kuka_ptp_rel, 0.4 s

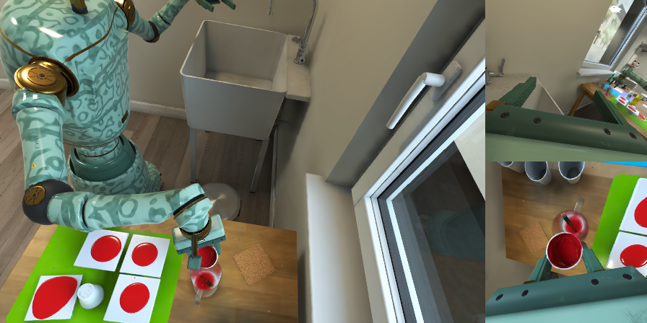R joints 78 64 -54 78 106 -111 -70, 575 -510 154, 19 -7 -98, -90 -41 -14, 51. L joints 10 47 50 112 -93 88 -54, 453 435 354, 75 -65 -7, -64 -76 12, 110. Torso joints 231. Camera 613 -765 849, 2 63 -77, 99 11 12

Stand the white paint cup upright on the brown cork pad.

R: PTP_REL {A1 -1.34, A2 -4.16, A3 -1.41, A4 4.71, A5 -18.75, A6 6.34, A7 -5.64}
R: GRIP(49.6)
L: PTP_REL {A1 -0.02, A2 -0.01, A3 0.04, A4 0.05, A5 0.00, A6 0.01, A7 0.03}
